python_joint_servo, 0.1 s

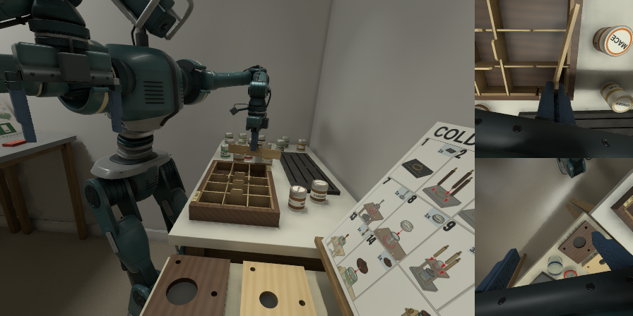R joints 107 93 -76 133 -68 113 -120, 258 -361 263, -1 0 -100, 26 97 0, 110. L joints 103 51 -107 124 93 -80 80, 369 185 124, 1 0 -100, -15 99 0, 3. Torso joints 428. Base. Camera 649 -575 347, -39 86 -32, 90 43 5
right.servo_j([1.873, 1.623, -1.330, 2.325, -1.186, 1.973, -2.100])
right.gripper.move(0.110)
left.servo_j([1.797, 0.890, -1.867, 2.167, 1.615, -1.395, 1.403])
left.gripper.move(0.003)
torso.move(0.428)
base.move(0.000, 0.000, 0.000)

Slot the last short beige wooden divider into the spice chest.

left.servo_j([1.766, 0.794, -1.854, 2.210, 1.593, -1.369, 1.698])
left.gripper.move(0.001)
